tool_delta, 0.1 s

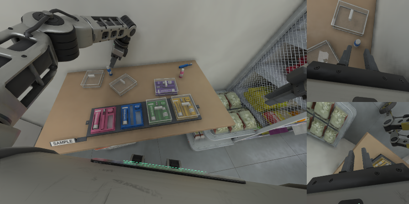R 413 294 207, -15 98 9, -53 0 -85, 21. L -232 359 504, -57 82 -6, -10 0 99, 34. Base. Head 7 56. Camera 430, 0 83 55, 100 0 0

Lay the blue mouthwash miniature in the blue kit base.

R500500500 L500500503500500500500 B500500500
